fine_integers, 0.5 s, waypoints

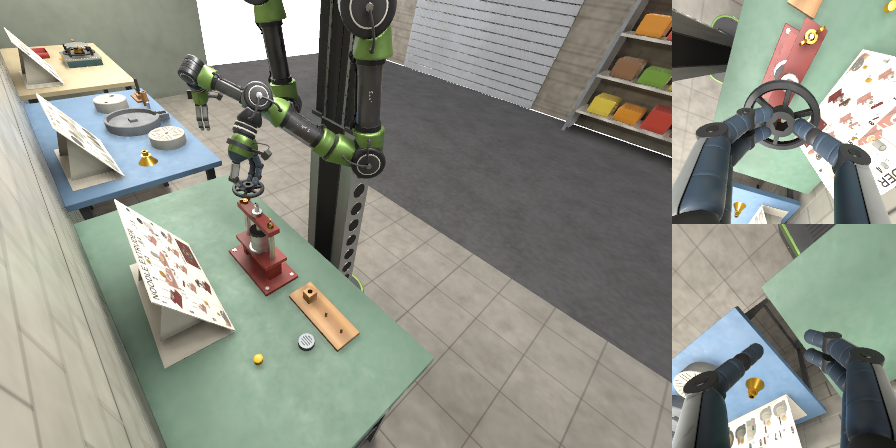R 221 -461 280, 1 0 -100, 51 86 0, 45, tips 0 -31 145, 12 30 146, -12 30 146. L 341 82 331, 0 -1 -100, 94 34 -1, 22, tips 0 19 145, 12 -20 146, -12 -21 146. Base. Camera 693 789 856, -55 -52 -65, -74 67 9
22144,-46094,27984,8226,30265,43,4458,0,-3150,14503,1151,3003,14637,-1152,3033,14623,34060,8236,33138,17995,25732,-119,2213,0,1880,14472,1151,-2019,14640,-1152,-2067,14636,0,0,0

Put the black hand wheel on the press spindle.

22108,-46081,27998,8201,30263,41,4461,0,-3078,14497,1151,3012,14631,-1152,3052,14622,33606,11449,31117,18714,25201,12,765,0,770,14072,1151,-1122,14360,-1151,-1034,14313,15,6,-2
